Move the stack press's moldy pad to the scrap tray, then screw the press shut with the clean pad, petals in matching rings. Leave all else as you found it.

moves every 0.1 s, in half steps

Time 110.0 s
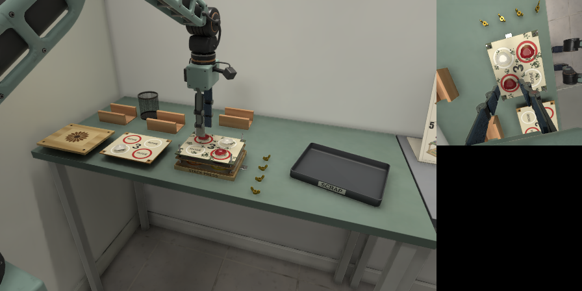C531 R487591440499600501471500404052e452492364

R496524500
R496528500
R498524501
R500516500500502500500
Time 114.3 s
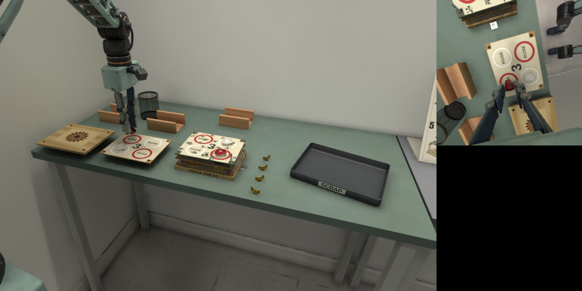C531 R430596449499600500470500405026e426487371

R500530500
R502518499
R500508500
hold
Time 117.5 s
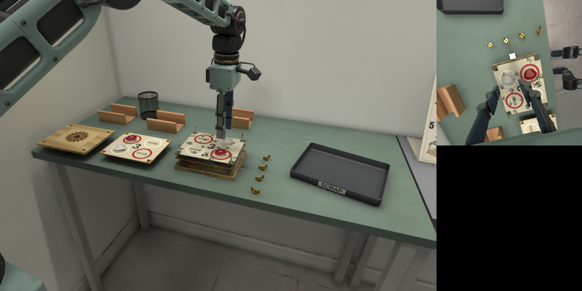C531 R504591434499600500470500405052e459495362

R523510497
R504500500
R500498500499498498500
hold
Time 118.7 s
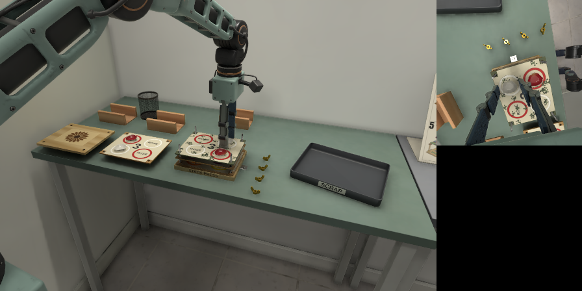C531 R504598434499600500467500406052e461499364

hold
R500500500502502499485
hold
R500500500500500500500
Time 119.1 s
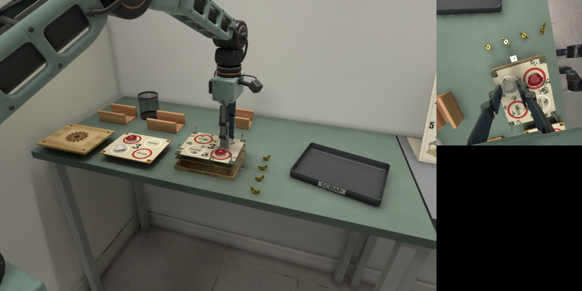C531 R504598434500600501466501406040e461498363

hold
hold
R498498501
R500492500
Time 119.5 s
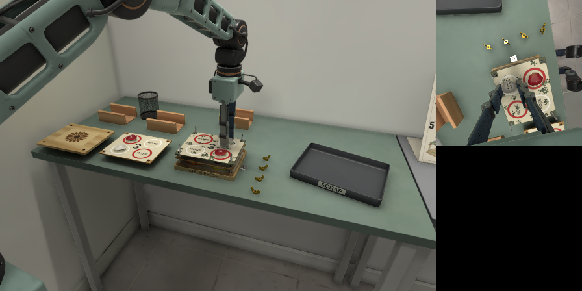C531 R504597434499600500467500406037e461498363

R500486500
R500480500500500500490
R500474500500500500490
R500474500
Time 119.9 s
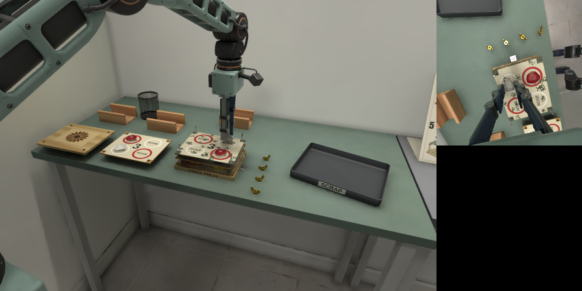C531 R504593434499600500467500406027e460497363

R500478500
R500484500
R500492500
R500498500
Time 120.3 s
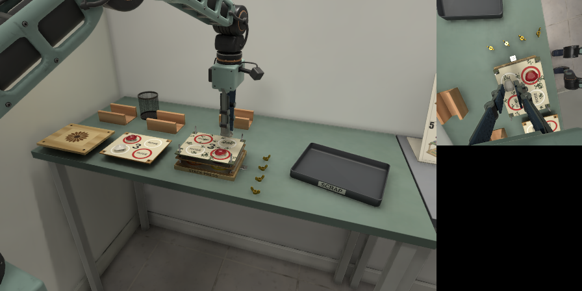C531 R504590434500600501467500406027e460496362

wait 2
R498494501
R494488501
R482486504
R466488506
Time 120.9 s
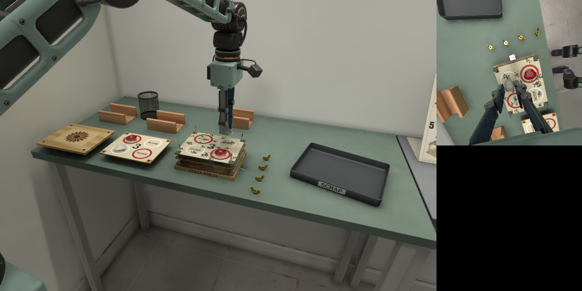C531 R502588434499600500467500406027e459494362

R446492511
R429496512500498500500
R412498515
R404500516
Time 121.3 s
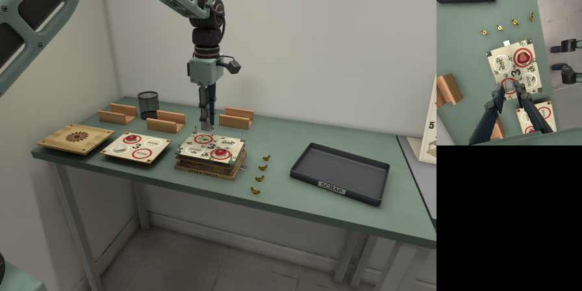C531 R488586437500600501468501405027e452488362

R398500517e449476507
R398500517498498501500e449480507
R399502518e455484507
R402506517501498502500e459488507
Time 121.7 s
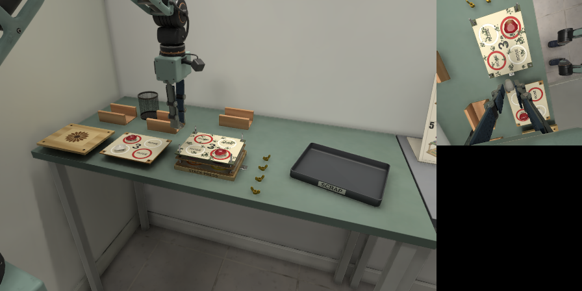C531 R468587440500600500468500405027e441484363

R411514515
R425522513
R445536509
R461546506
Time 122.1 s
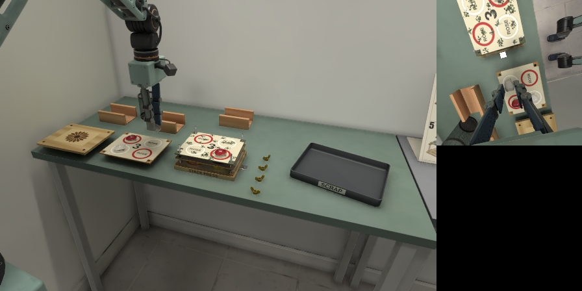C531 R449592443499600500469500405027e434483365

R479548503
R492542501
R498530501500498500500
R500518500
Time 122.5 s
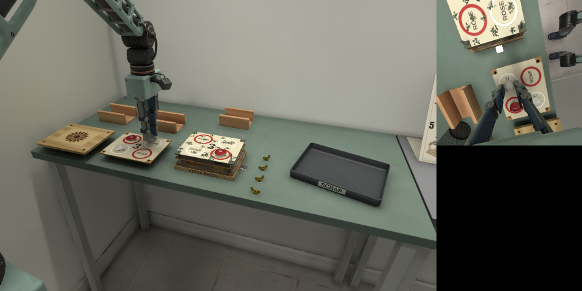C531 R446600444499600500469500405027e434487368

R500508500500500500500
hold
hold
hold
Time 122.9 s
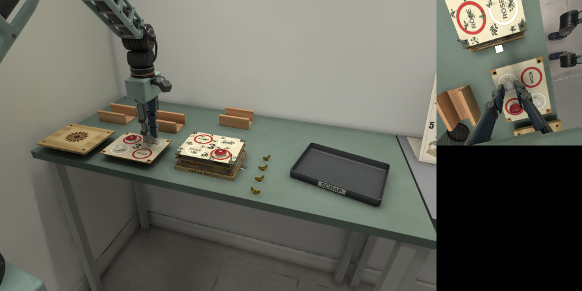C531 R446602444499600500469500405027e434487369

R500500500500500500519
hold
hold
hold
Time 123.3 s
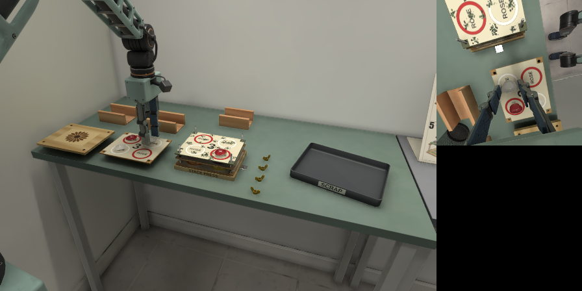C531 R446602444499600500469500405046e434487369

hold
hold
R500488500
R500468500
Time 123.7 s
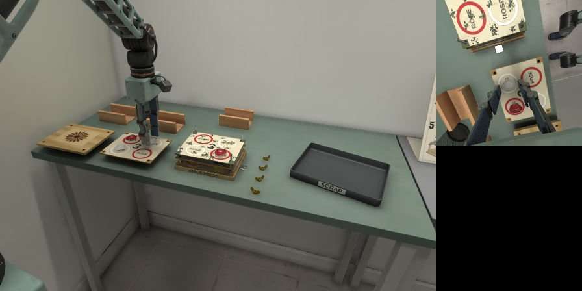C531 R446601444499600500469500405046e434487368

R509450496
R523440488
R548448479500500500506
R574474465
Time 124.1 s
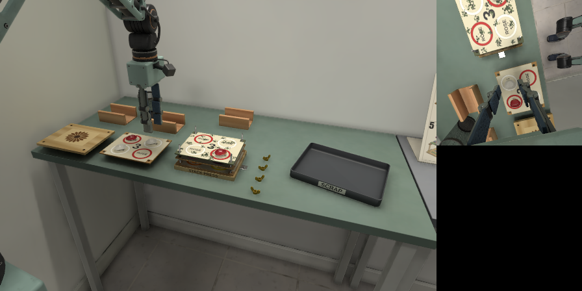C531 R451589441500600501470500405048e435482363

R592496455
R597500453
R599498452500498500500
R597500453
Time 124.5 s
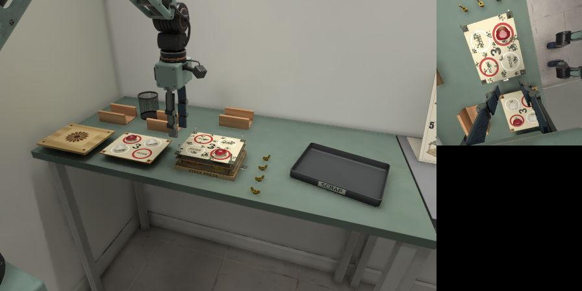C531 R472588431499600501470500405052e444480357

R598502455
R598502455
R590506456
R577514462
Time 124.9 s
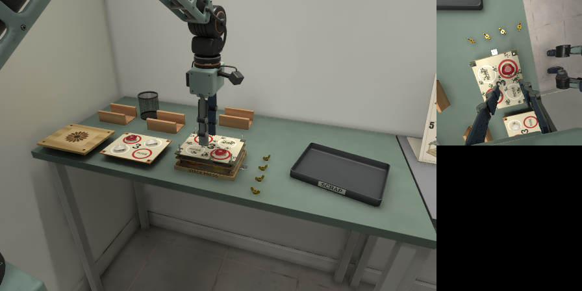C531 R493589422499600501470500405052e454481353

R552516475
R524510490
hold
hold
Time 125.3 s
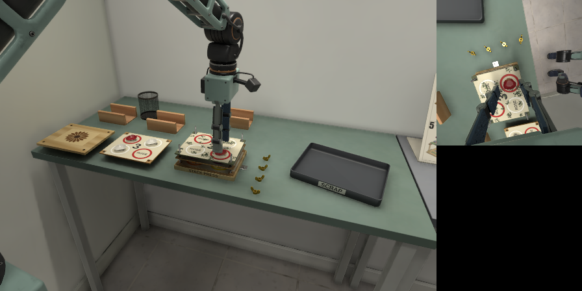C531 R500591418499600501470500404052e457483352

R500498500
hold
R500502500
R498514501
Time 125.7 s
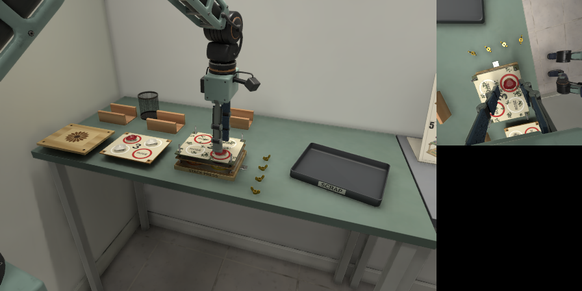C531 R500591418499600501470500405052e457483352

R497524499500502500500
R497528499500504500500
R499524498
R500514500
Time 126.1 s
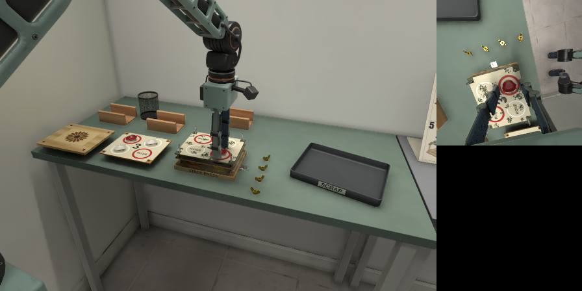C531 R499597418499600500469500405052e458484353

R500506500
hold
R500502500
R500500500500500500485
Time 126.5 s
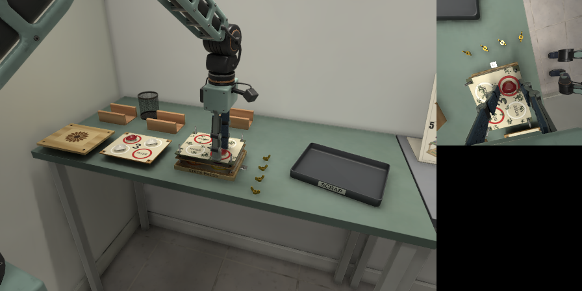C531 R499597418499600500469500405052e458485353

hold
hold
hold
hold
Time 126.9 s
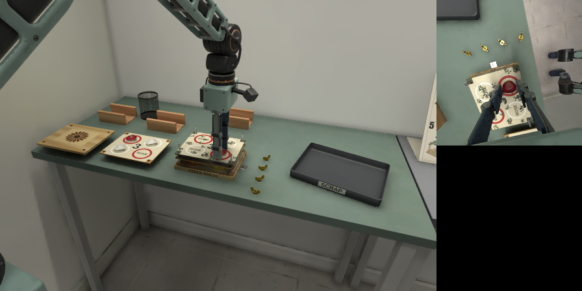C531 R499597418499600501469500405038e458485353

R500498500
R500494500
R500486500500500500497
R501478502500500500490
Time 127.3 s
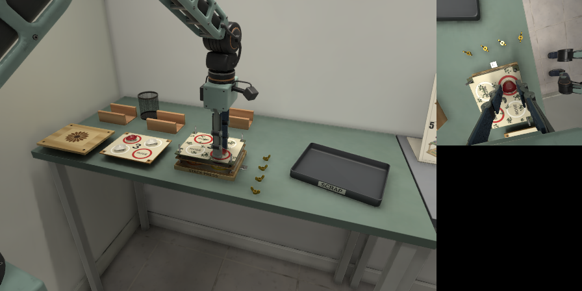C531 R499596418499600500469500405037e458484353

R501474502500500500490
R500474500
R500478500
R500484500
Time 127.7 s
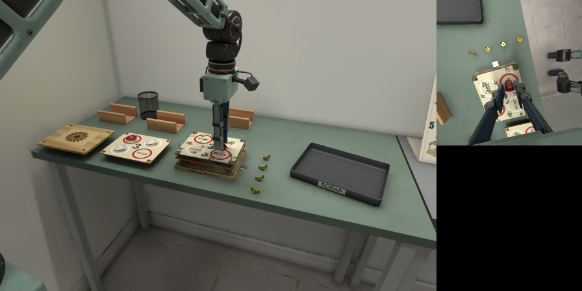C531 R499590418500600501469500405027e457482352

hold
hold
hold
R498494501
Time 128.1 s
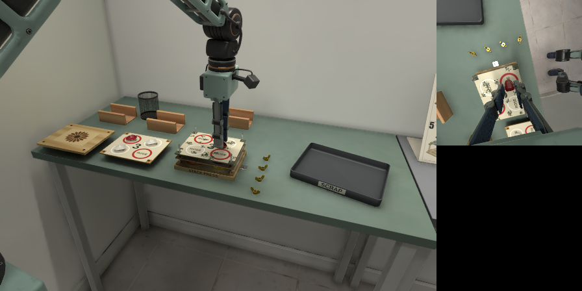C531 R499589418499600500469500405027e456482351

R494488501
R480486504
R466486506
R446492511e467482504
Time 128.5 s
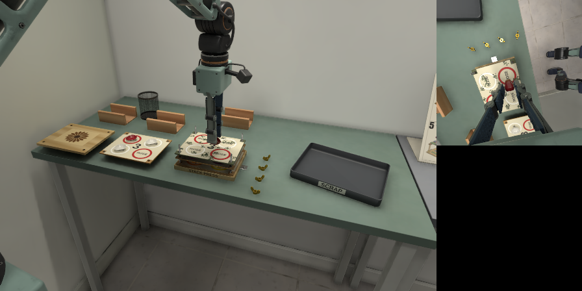C531 R495587419499600500469500405027e454480351

R429498514
R413500516
R403500519
R399500518500498500500
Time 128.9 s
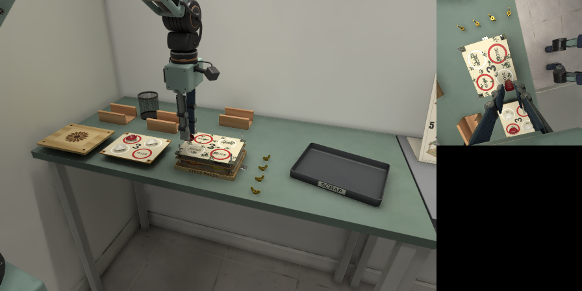C531 R477586422500600500469500405027e445475352

R399500518
R401500518
R403506519
R411514517
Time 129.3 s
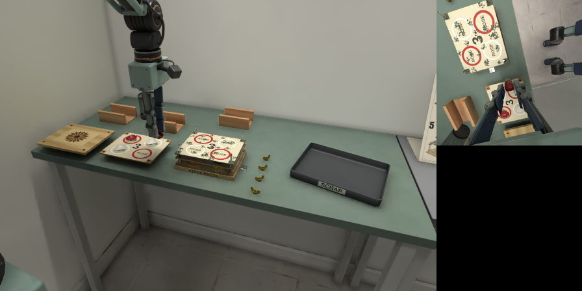C531 R453587427500600500469500405027e436473353

R425524513
R444536512
R460546509
R479548503
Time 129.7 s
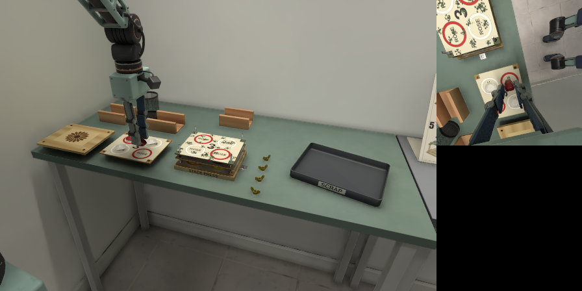C531 R442596429500600500469500405027e432475357

R494542501
R500530500
R500518500
hold
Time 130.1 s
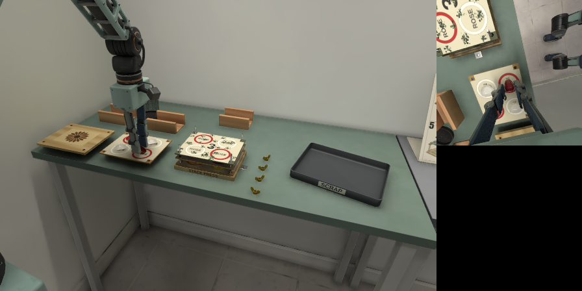C531 R441601429500600500469500405027e432477360

R500502500
hold
hold
R500500500500500500519
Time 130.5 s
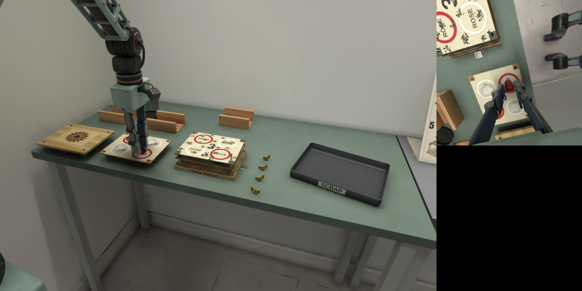C531 R441602429500600500469500405027e432477360

hold
hold
hold
hold
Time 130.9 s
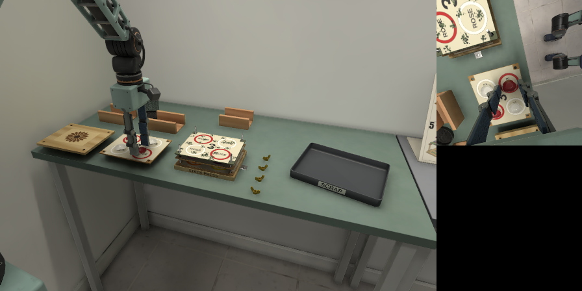C531 R441602429500600500469500405046e432477360

hold
R500494500
R500482500
R500462500
